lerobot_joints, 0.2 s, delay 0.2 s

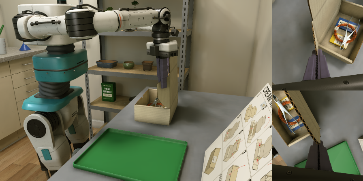R joints 94 29 -89 79 90 -91 3, 554 -159 186, 6 0 -100, 72 -69 5, 2. L joints 85 46 -87 93 91 -59 -15, 574 138 164, 30 -42 -86, -86 -50 -5, 2. Torso joints 405. Base. Camera 626 -1027 454, -19 93 -32, 98 20 -1
{"right_j1.pos": 93.7, "right_j2.pos": 29.1, "right_j3.pos": -89.3, "right_j4.pos": 78.9, "right_j5.pos": 89.8, "right_j6.pos": -90.9, "right_j7.pos": 3.4, "right_grip.pos": 2, "left_j1.pos": 84.5, "left_j2.pos": 46.2, "left_j3.pos": -86.5, "left_j4.pos": 93.2, "left_j5.pos": 90.7, "left_j6.pos": -59.4, "left_j7.pos": -14.9, "left_grip.pos": 2, "t1.pos": 404.6, "forward.pos": 0.0, "left.pos": 0.0, "turn_left.pos": 0.0}

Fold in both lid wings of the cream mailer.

{"right_j1.pos": 93.5, "right_j2.pos": 30.6, "right_j3.pos": -89.3, "right_j4.pos": 85.2, "right_j5.pos": 87.8, "right_j6.pos": -89.6, "right_j7.pos": 25.2, "right_grip.pos": 0, "left_j1.pos": 85.4, "left_j2.pos": 48.6, "left_j3.pos": -90.3, "left_j4.pos": 106.8, "left_j5.pos": 72.7, "left_j6.pos": -56.0, "left_j7.pos": 18.8, "left_grip.pos": 0, "t1.pos": 404.8, "forward.pos": 0.0, "left.pos": 0.0, "turn_left.pos": 0.0}
